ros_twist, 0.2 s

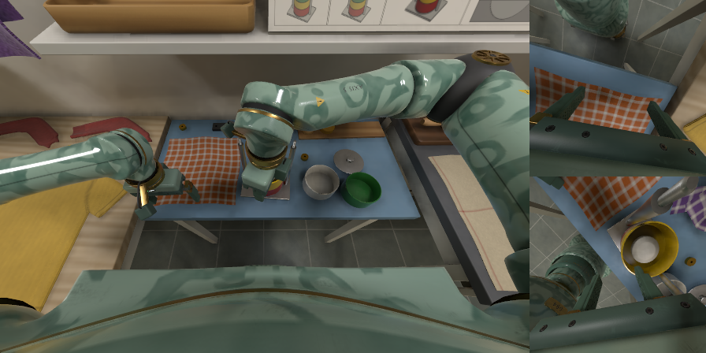R 345 -3 129, 1 1 -100, 92 -40 0, 58. L 345 249 45, -1 0 -100, -5 100 0, 110. Base. Camera 160 0 506, 48 0 -88, -1 -100 0

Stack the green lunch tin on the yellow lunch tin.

right_twist: {linear: {x: -0.082, y: 0.007, z: -0.001}, angular: {x: 0.00, y: 0.00, z: 0.00}}
right_gripper: {position: 0.058}
left_twist: {linear: {x: 0.000, y: 0.000, z: 0.000}, angular: {x: 0.00, y: 0.00, z: 0.00}}
left_gripper: {position: 0.110}
cmd_vel: {linear: {x: 0.000, y: 0.000}, angular: {z: 0.00}}
